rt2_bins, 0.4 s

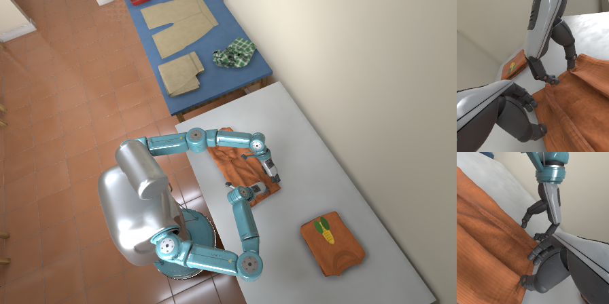R 535 -156 842, 0 0 -100, 100 7 0, 33, tips 15 23 124, 21 71 126, 4 71 125. L 634 -106 838, 0 0 -100, -14 99 0, 38, tips 15 -21 124, 21 -74 125, 4 -74 125. Base. Camera 347 -535 2118, 12 46 -88, 87 -47 -12

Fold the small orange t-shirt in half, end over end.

0 123 131 146 128 128 119 159 128 127 127 128 129 128 128 129 128 127 137 148 128 128 128 152 128 128 128 128 128 128 128 128 128 128 128 128
